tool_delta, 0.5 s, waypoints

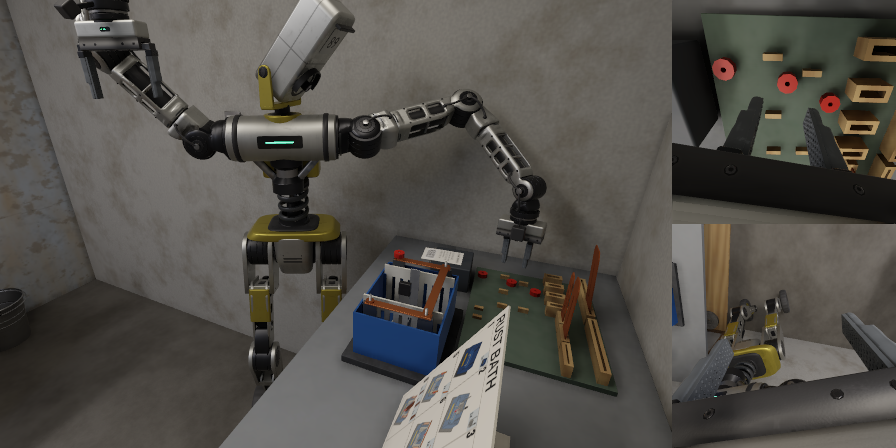R -410 36 759, 0 100 0, -100 0 3, 110. L 488 503 894, -1 100 0, 80 0 -60, 42. Base. Camera 601, -1 39 92, 100 2 0

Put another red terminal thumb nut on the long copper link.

R500500500 L509503572499501500500
